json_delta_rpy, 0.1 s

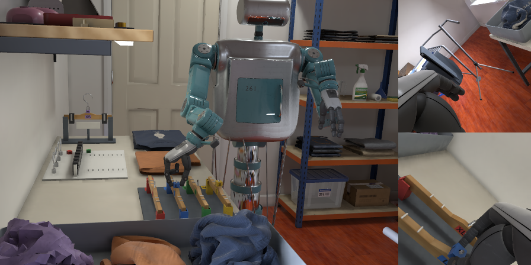R 577 -397 96, 0 0 -100, 4 -100 0, 10, tips 17 29 124, 15 63 125, 7 44 64. L 545 118 266, 0 0 -100, -100 0 0, 96, tips 15 12 123, 21 -106 124, 4 -106 125. Base. Camera 1902 -547 548, -96 16 -21, 15 99 4

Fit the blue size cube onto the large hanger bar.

{"right": {"grip": 0.14, "thumb": {"thumb_x": 0.0, "thumb_y": -1.1, "thumb_z": 0.0}}}
